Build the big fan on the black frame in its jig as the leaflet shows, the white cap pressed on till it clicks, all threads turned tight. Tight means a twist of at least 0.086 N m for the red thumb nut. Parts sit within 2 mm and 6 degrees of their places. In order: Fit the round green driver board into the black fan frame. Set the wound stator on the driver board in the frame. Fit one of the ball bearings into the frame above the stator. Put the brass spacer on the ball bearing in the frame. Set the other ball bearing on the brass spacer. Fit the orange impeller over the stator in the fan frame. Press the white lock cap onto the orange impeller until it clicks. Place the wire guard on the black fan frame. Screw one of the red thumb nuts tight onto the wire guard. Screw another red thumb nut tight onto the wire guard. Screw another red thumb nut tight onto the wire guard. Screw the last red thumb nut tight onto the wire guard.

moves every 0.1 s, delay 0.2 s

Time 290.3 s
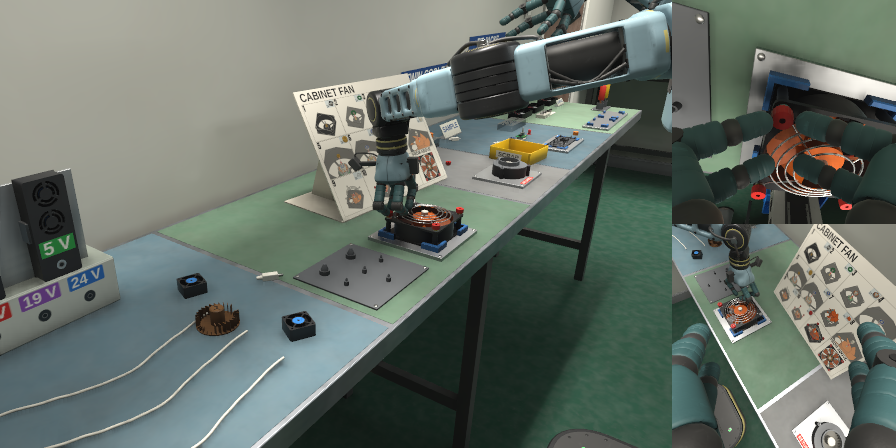C523 R603519558422560480469491595112t519434631i519566631m481566631r481434631e712519585 L531603501513599496529500596014t519515609i519485609m481486609r481515609e551527434

L496499509500429500500e500501494
L494500507500429500500e500501493
L492500506500428500500e500500494
L491499504501429500500
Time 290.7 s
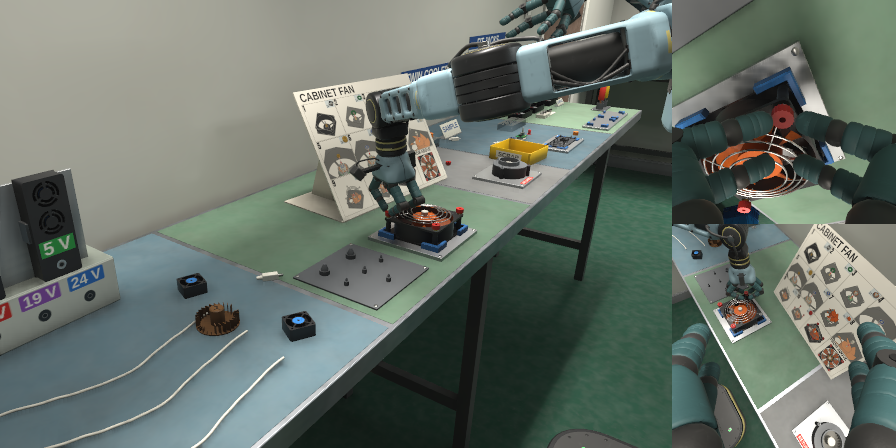C523 R603519558422560480469491595112t519434631i519566631m481566631r481434631e712519585 L531603505512599508447500585014t519515609i519485609m481486609r481515609e551527432

L489499502501429500500
L489499499501429500500
L490500497500428499500
L491499495500428499500
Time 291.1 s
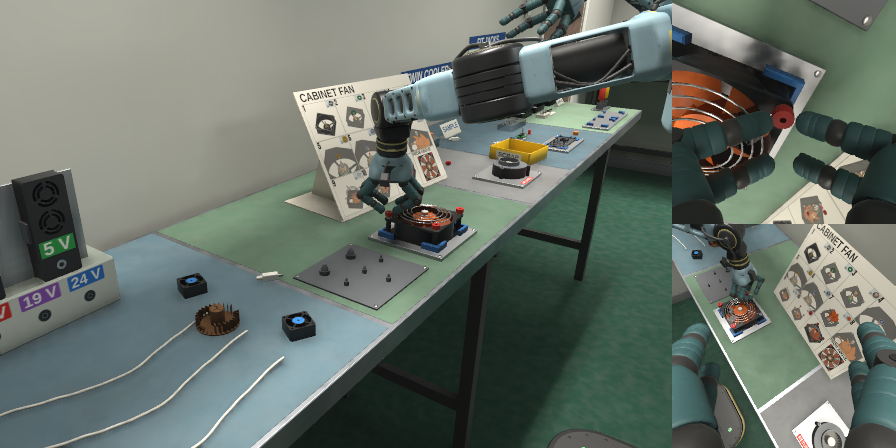C523 R603519558422560480469491595112t519434631i519566631m481566631r481434631e712520585 L527603507502599514401500515014t519515609i519485609m481486609r481515609e551527429

L492500493500428499500
L494499491500429500500
L495500490500433500500
L498499493500452500500
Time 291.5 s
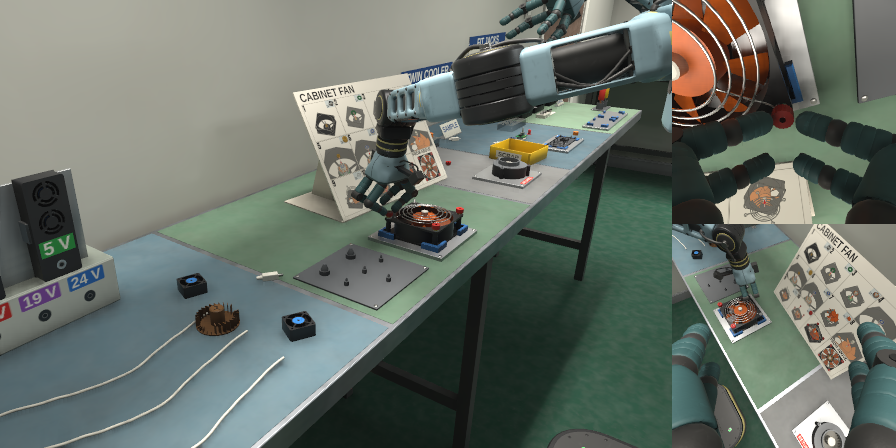C523 R603519558422560480469491595112t519434631i519566631m481566631r481434631e712520585 L523603506491599511424500435014t519515609i519485609m481485609r481515609e551528429

hold
hold
L500500498
hold
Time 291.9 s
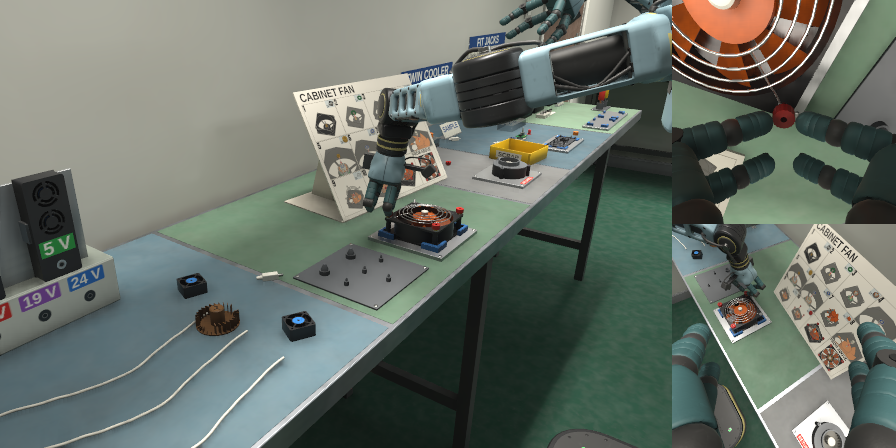C523 R603519558422560480469491595112t519434631i519566631m481566631r481434631e712520585 L522603503487599503476500403014t519515609i519485609m481485609r481515609e551529430

hold
hold
L501499499500499501500t500495500i500505500m500505500r500495500
hold
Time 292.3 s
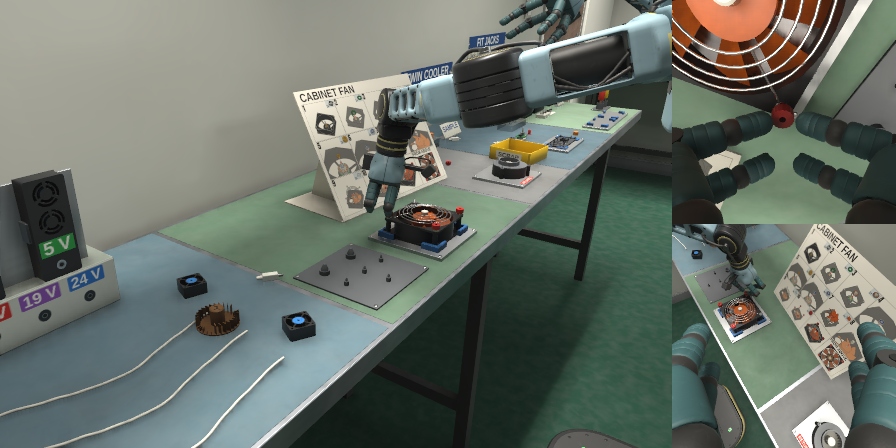C523 R603519558422560480469491595112t519434631i519566631m481566631r481434631e712520585 L522603503487599503477500403014t519515609i519485609m481485609r481515609e551529430

L501499499500498500500t500495500i500499500m500505500r500495500
L500500499501498500500t500500499i500498500m500505500r500495500
L500500499501498500500t500501499m500505500r500495500e499497502
L501500500500502500500m500505500r500495500
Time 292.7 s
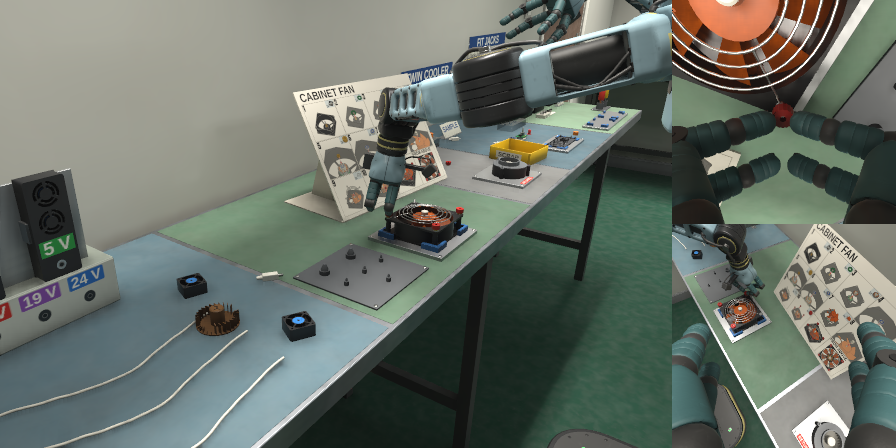C523 R603519558422560480469491595112t519434631i519566631m481566631r481434631e712520585 L522603503486599503479500402009t519511610i519486609m481490609r481510609e551529430

L502500503500522500500t500497499i500503498m500501498r500499498
L504499506500546500500t500496498i500505497m500502497r500498497
L506499508500563501500
L508500508500570501500
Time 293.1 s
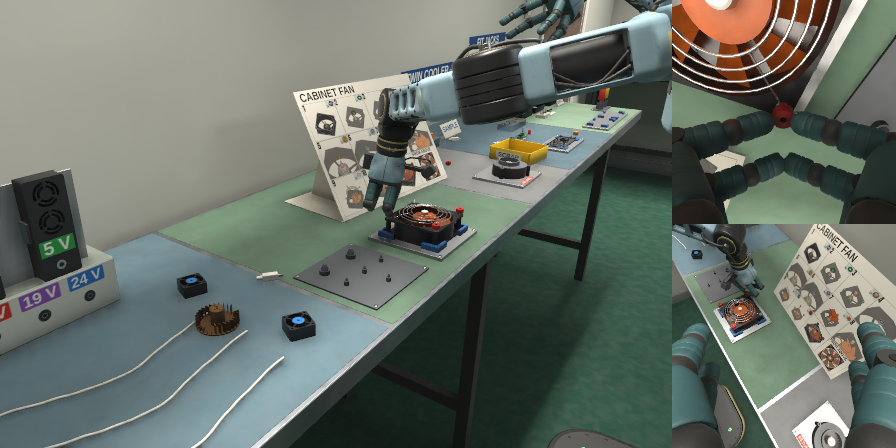C523 R603519558422560480469491595112t519434631i519566631m481566631r481434631e712520585 L522603503487599505467500406009t519511609i519486609m481493609r481507609e551528430

L509500507500572501500t500497499i500503499r500497498
L510500505500572500500m500503498
L511500502500572500500i500504498r500496497
L512500500500572500500t500496498i500505497m500504497
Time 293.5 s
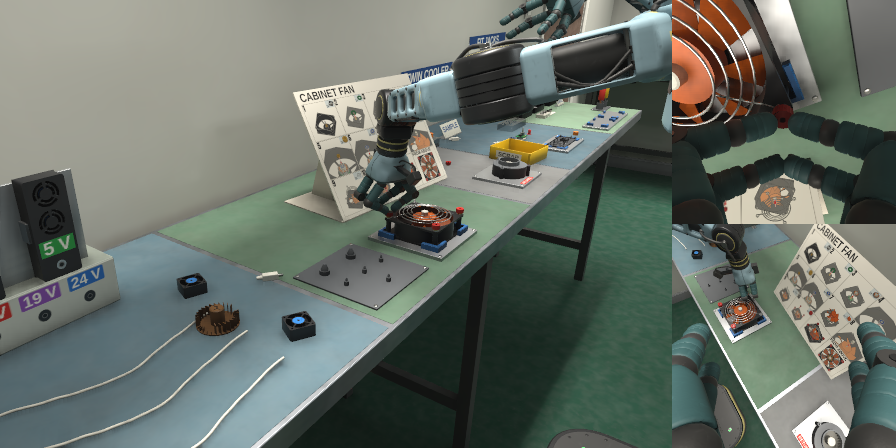C523 R603519558422560480469491595112t519434631i519566631m481566631r481434631e712520585 L525603506495599513408500461006t519510608i519488608m481494608r481506608e551528429

L512501497501573500500i500506497m500505497r500495497
L511500495501573500500
L510500493501573500500t500495497i500508496m500506496r500494496
L509501491500572501500
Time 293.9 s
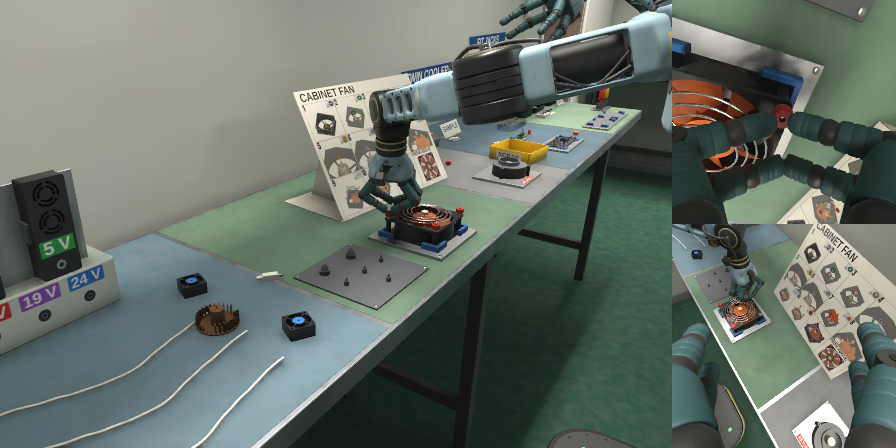C523 R603519558422560480469491595112t519434631i519566631m481566631r481434631e712520585 L529603506507599513411500545006t519510608i519488608m481494607r481506607e551528430

L506501490500572501500t500494496i500509495m500507495r500493495e500496510
L504501489500572500500
L502501488500572500500
L499501488500572500500
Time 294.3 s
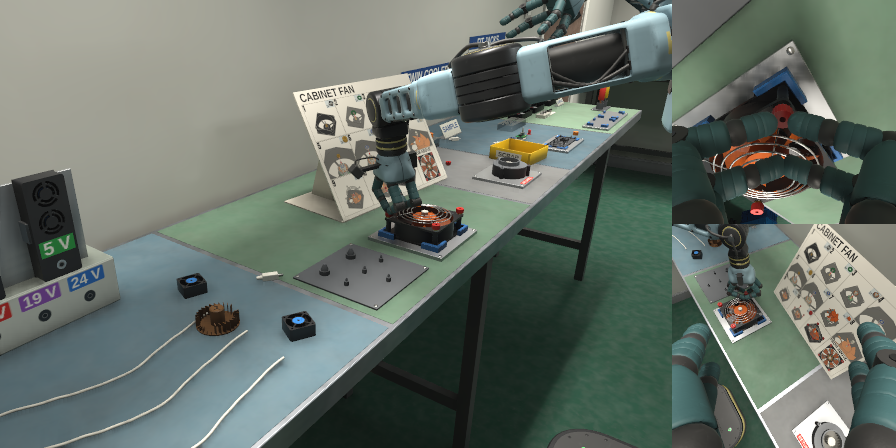C523 R603519558422560480469491595112t519434631i519566631m481566631r481434631e712520585 L531603503513599504476499597006t519510609i519488608m481495607r481506607e551528432

L497501488500573500500
L495501489499573500500
L493501491499573501500
L491501492500572501500
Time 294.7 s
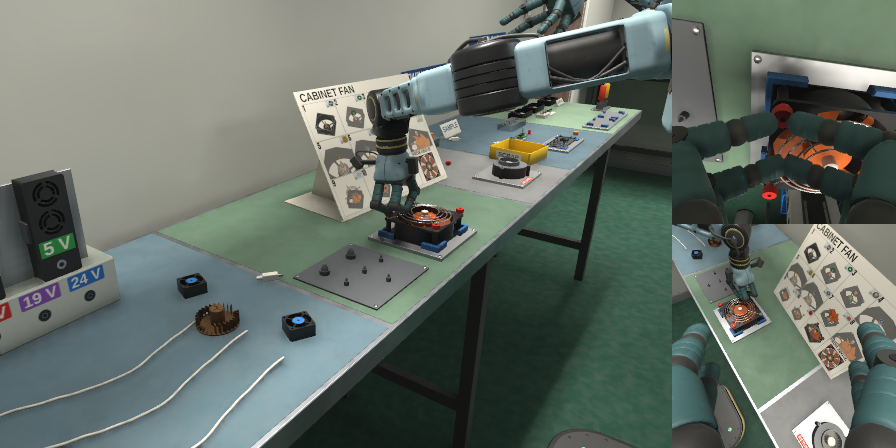C523 R603519558422560480469491595112t519434631i519566631m481566631r481434631e712520585 L531603500511599493559499581006t519510609i519488608m481495607r481506607e551526435

L490500495500572500500
L489500497499572500500
L489500500499572501500
L489500502500572501500
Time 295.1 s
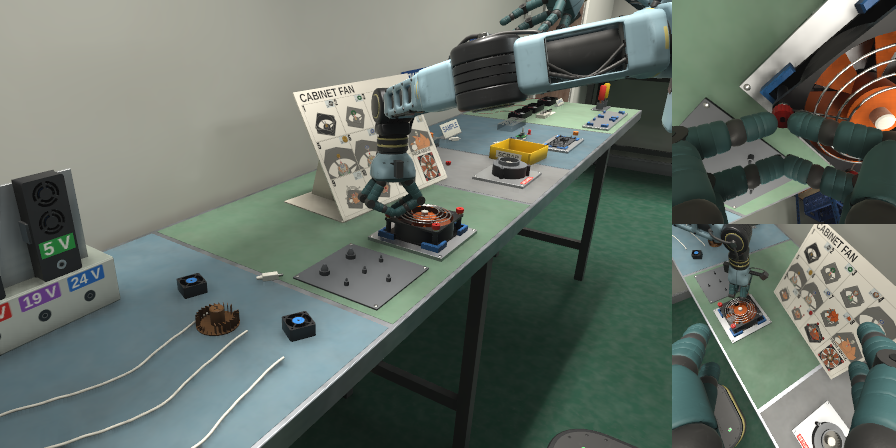C523 R603519558422560480469491595112t519434631i519566631m481566631r481434631e712520585 L527603497501599487600500508006t519510609i519488608m481495607r481506607e551525435

L490501504500572501500
L492501506500569501500
L494500504499549500500
L497500502
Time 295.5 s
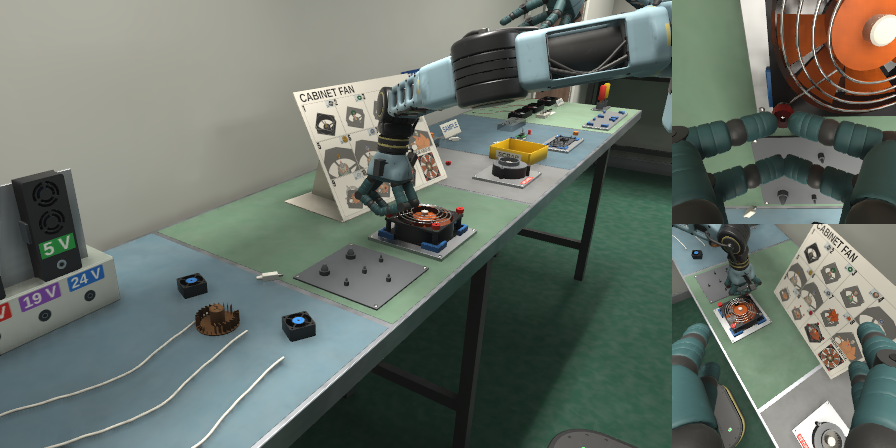C523 R603519558422560480469491595112t519434631i519566631m481566631r481434631e712520585 L524603499490599491570501429006t519510609i519488608m481495607r481506607e551524434

hold
hold
hold
Lt500495496i500507495m500505496r500495496
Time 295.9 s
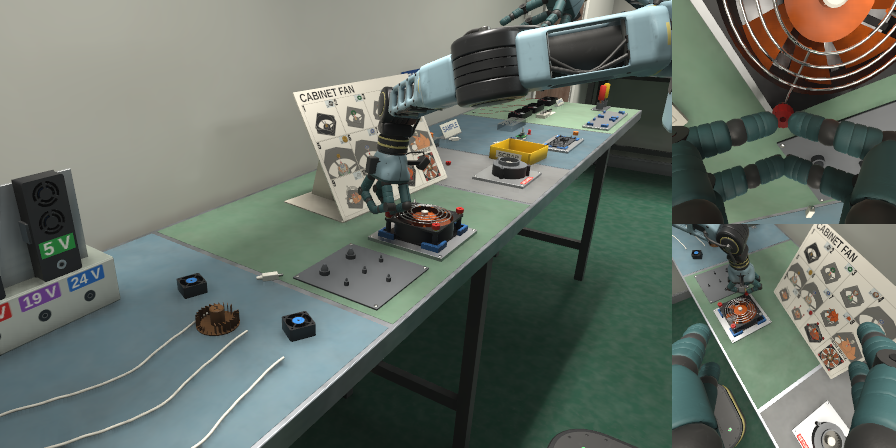C523 R603519558422560480469491595112t519434631i519566631m481566631r481434631e712520585 L523603500488599494544500410006t519510609i519488608m481495607r481506607e550523434

L500501499500498500500t500498499i500502499m500502499r500498499
Lt500501500i500499500m500499500r500501500
L500501498500493500500t500503500i500496500m500497500r500503500
L502501496500473500500t500505500i500495500m500496499r500504499
L506500493500450500500e501500505
L509500493500435500500i500501500
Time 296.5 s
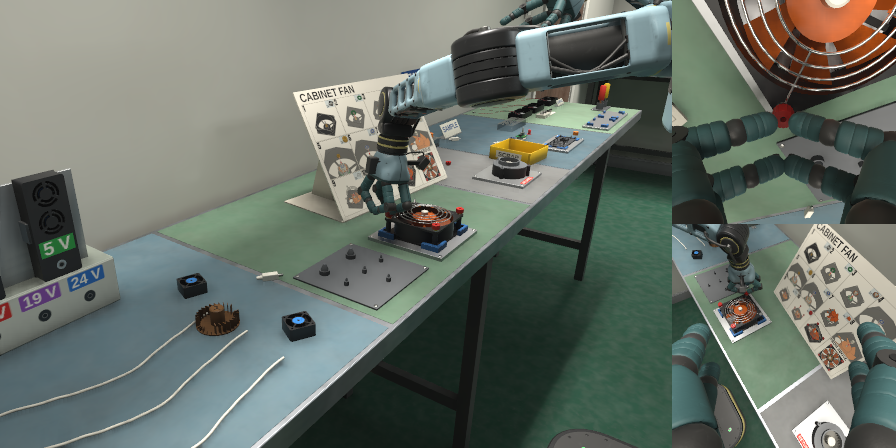C523 R603519558422560480469491595112t519434631i519566631m481566631r481434631e712520585 L522603500488599494546500411007t519511608i519487608m481493608r481507608e550523434

L511499494500429500500i500501500m500495501r500504501
L512499496500427500500r500504501
L512499498500426500500i500500501m500496502r500504502
L512499500500426500500
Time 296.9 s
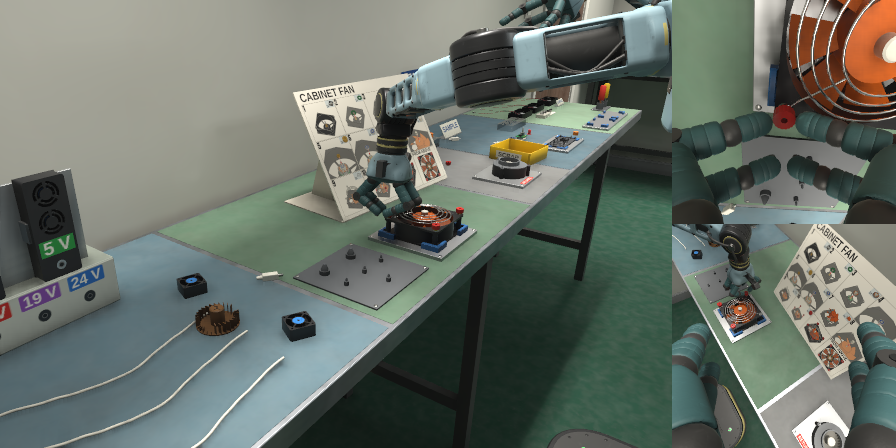C523 R603519558422560480469491595112t519434631i519566631m481566631r481434631e712519585 L525603498495599488591500459014t519515609i519485608m481489607r481511607e551524435

L511500503500427500500
L510500505500427500500
L508500507500427500500
L506499508500426500500
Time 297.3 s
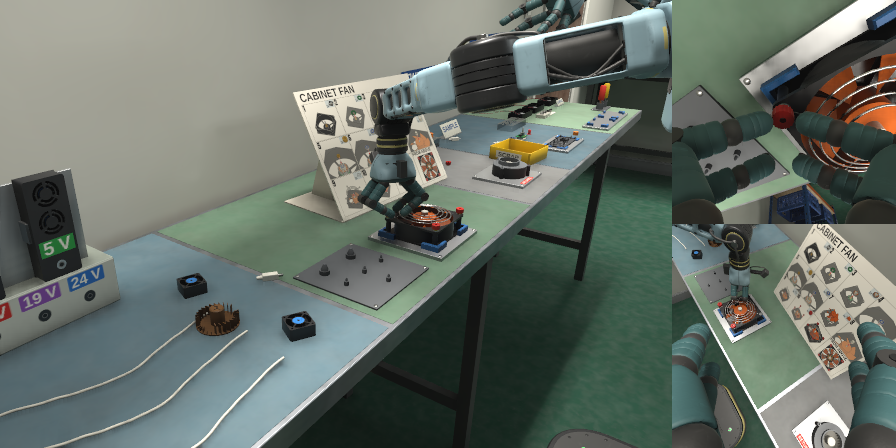C523 R603519558422560480469491595112t519434631i519566631m481566631r481434631e712519585 L529603498506599488589500545014t519515609i519485609m481486609r481514609e551526436

L504499510500426499500e500501496
L502499510500426499500
L499499511501427500500
L497499510500427500500
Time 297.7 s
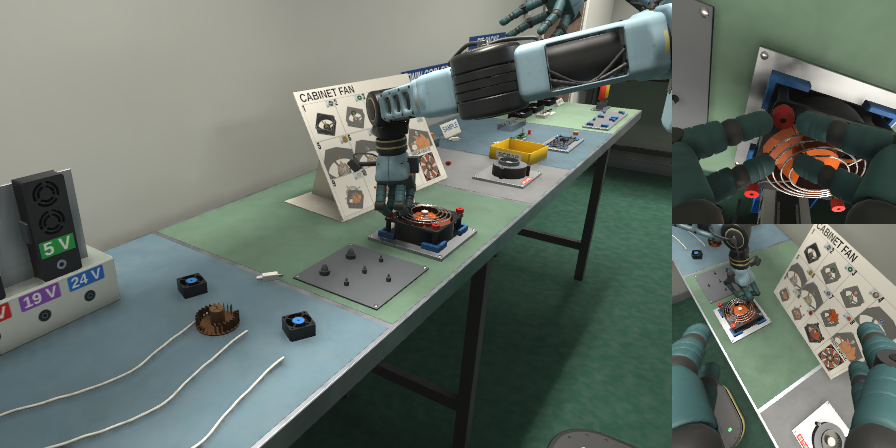C523 R603519558422560480469491595112t519434631i519566631m481566631r481434631e712519585 L531603501513599497522500598014t519515609i519485609m481486609r481515609e551527434

L495500508500427500500
L493500506500427499500
L491500505501427500500
L490499503501426500500
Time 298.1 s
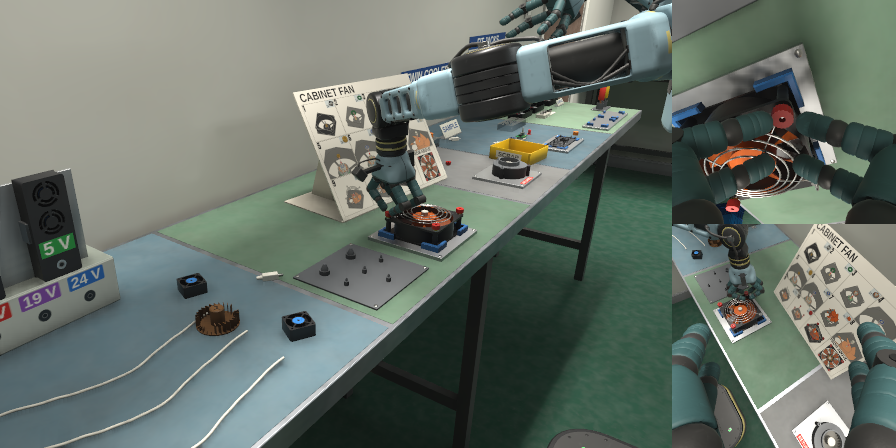C523 R603519558422560480469491595112t519434631i519566631m481566631r481434631e712519585 L530603505511599508439500579014t519515609i519485609m481486609r481515609e551527432

L489499501501426500500
L490499498500426500500
L490499496500427500500
L491499493500427500500e500498503
